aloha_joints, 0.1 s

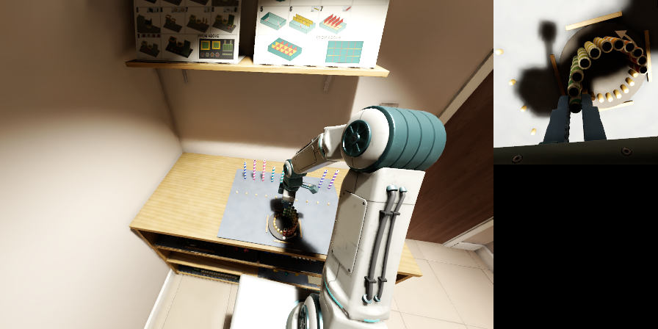R joints 3 25 16 121 -13 35 -61, 474 79 919, 0 -1 -100, -99 12 0, 12. Torso joints 531. Base. Camera 6 167 1550, 73 15 -66, 20 -98 0
[0.049, 0.445, 0.284, 2.113, -0.224, 0.610, -1.058, 0.11, 0.531, 0.000, 0.000, 0.000]

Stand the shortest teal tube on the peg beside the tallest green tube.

[0.037, 0.444, 0.276, 2.113, -0.233, 0.611, -1.045, 0.20, 0.531, 0.000, 0.000, 0.000]
